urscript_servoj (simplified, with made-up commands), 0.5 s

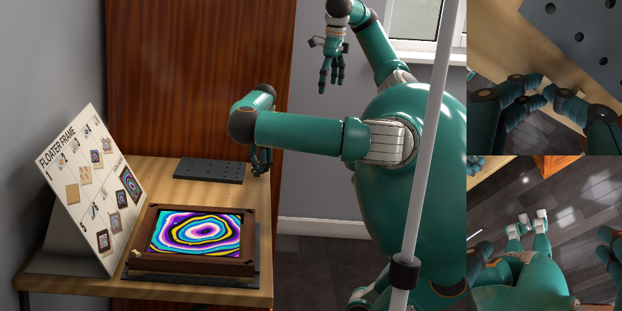R joints 146 83 -69 129 -42 101 5, 281 -177 283, 0 0 -100, -17 -99 0, 113, tips 0 -65 145, 12 64 147, -12 65 146. L joints 110 34 -74 98 -91 90 48, 445 -32 25, 0 0 -100, 77 -64 0, 0, tips 0 6 144, 12 -10 146, -12 -3 144. Torso joints 402. Base. Camera -13 1618 736, 29 -89 -36, -94 -33 5
right: servoj([2.5517, 1.4504, -1.2090, 2.2579, -0.7276, 1.7631, 0.0886])
right: rq_move(27)
right: set_thumb([0.000, -0.065, 0.145])
right: set_index([0.012, 0.064, 0.147])
right: set_middle([-0.012, 0.065, 0.146])
left: servoj([1.9210, 0.5915, -1.2964, 1.7099, -1.5799, 1.5634, 0.8398])
left: rq_move(255)
left: set_thumb([0.000, 0.006, 0.144])
left: set_index([0.012, -0.010, 0.146])
left: set_middle([-0.012, -0.003, 0.144])
set_torso([0.402])
set_base([0.000, 0.000, 0.0000])

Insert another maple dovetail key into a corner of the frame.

right: servoj([2.5519, 1.4487, -1.2093, 2.2573, -0.7279, 1.7628, 0.0894])
right: rq_move(28)
left: servoj([1.9719, 0.7255, -1.2153, 1.7483, -1.4829, 1.6331, 0.8671])
left: set_thumb([0.000, -0.003, 0.140])
left: set_index([0.012, 0.002, 0.141])
left: set_middle([-0.012, 0.000, 0.142])
